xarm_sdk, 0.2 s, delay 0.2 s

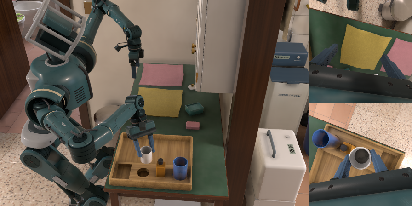R 443 -260 150, 23 -36 -91, -83 -56 1, 49. L 330 253 228, 0 0 -100, 0 100 0, 110. Base. Camera 595 -1245 1116, -9 80 -59, 99 10 -2
right.set_servo_cartesian([443.4, -260.2, 150.3, 179.5, -25.1, -56.0])
right.set_gripper_position(378)
left.set_servo_cartesian([330.5, 253.2, 228.4, -180.0, 0.0, -180.0])
left.set_gripper_position(850)
base.move(0.0, 0.0, 0.0)

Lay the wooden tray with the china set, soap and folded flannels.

right.set_servo_cartesian([428.7, -261.0, 92.8, 179.5, -25.3, -60.0])
right.set_gripper_position(301)
left.set_servo_cartesian([330.6, 253.3, 228.8, -180.0, 0.0, -180.0])
base.move(0.1, 0.2, 0.0)
